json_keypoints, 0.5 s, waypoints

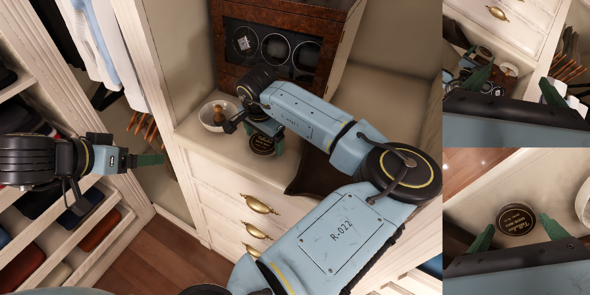R 439 -443 28, 8 -16 -98, 86 50 -1, 96. L 371 -139 145, 43 -57 -70, 57 77 -28, 102. Camera -2 -275 569, 64 -7 -77, -20 -98 -7
{"right": {"points": [428.9, -424.4, 145.8, 388.6, -472.5, 28.2, 488.9, -414.0, 27.2]}, "left": {"points": [318.9, -70.3, 228.4, 406.0, -91.8, 128.0, 336.0, -185.9, 161.6]}}

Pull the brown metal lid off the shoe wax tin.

{"right": {"points": [428.9, -424.1, 146.2, 400.7, -464.9, 28.5, 476.8, -421.1, 27.8]}, "left": {"points": [318.1, -69.8, 228.8, 405.1, -91.4, 128.4, 335.0, -185.5, 162.0]}}
